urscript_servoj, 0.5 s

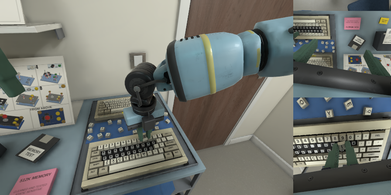R joints 148 7 -116 96 -57 69 53, 450 7 69, -1 0 -100, 37 -93 0, 17. L joints 163 52 -90 108 131 -115 65, 352 262 314, 0 0 -100, 0 100 0, 110. Torso joints 412. Camera 199 0 401, 82 0 -57, 0 -100 0
servoj([2.5890, 0.1230, -2.0327, 1.6741, -1.0031, 1.1965, 0.9231]) # right
rq_move(216) # right
servoj([2.8452, 0.9162, -1.5680, 1.8804, 2.2946, -2.0019, 1.1326]) # left
rq_move(0) # left
set_torso([0.412])

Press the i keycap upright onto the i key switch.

servoj([2.6142, 0.1085, -2.0561, 1.7086, -0.9851, 1.1550, 1.0875]) # right
rq_move(234) # right
servoj([2.8472, 0.9160, -1.5668, 1.8795, 2.2956, -2.0031, 1.1331]) # left
